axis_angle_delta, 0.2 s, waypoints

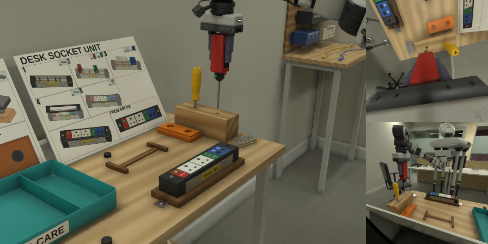R 832 56 1039, 1 -1 -100, 94 34 1, 42. Base. Camera -115 748 1281, 80 -48 -35, -51 -86 1

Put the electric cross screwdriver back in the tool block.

position: 0.0 0.0 0.1; rotation: 0.16 -0.31 0.94 0.2; gripper: 3.3
base: 0.0 0.0 0.0
